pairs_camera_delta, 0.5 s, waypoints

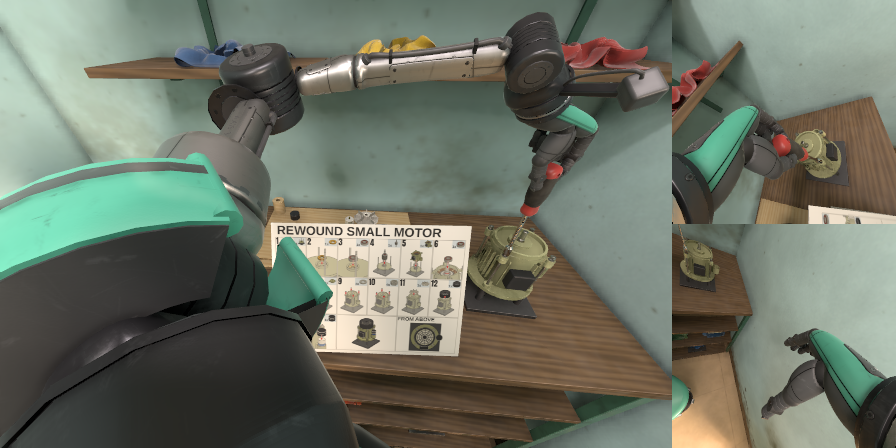R 421 244 -137, 1 77 64, 76 -42 50, 96, tips 15 -12 123, 21 106 124, 4 106 125, -13 107 122, -28 104 102. L 354 -76 404, 17 74 65, -92 35 -15, 14, tips 17 -26 124, 16 -66 125, 7 -45 63, -10 -43 56, -22 -42 51. Base. Head 57 39. Camera 586, -1 -77 -63

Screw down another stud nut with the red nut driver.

R: position x=+0 y=+0 z=+0 | L: position x=+0 y=+3 z=+1 rotation rx=+3.0 ry=+16.1 rz=+15.8 grip=-14 thumb thumb_x=+4 thumb_y=-37 thumb_z=-16 index index_x=+6 index_y=+37 index_z=-18 middle middle_x=+0 middle_y=+0 middle_z=+0 ring ring_x=+0 ring_y=+0 ring_z=+0 little little_x=+0 little_y=+0 little_z=+0 | head pan=-0.1 tilt=+0.0
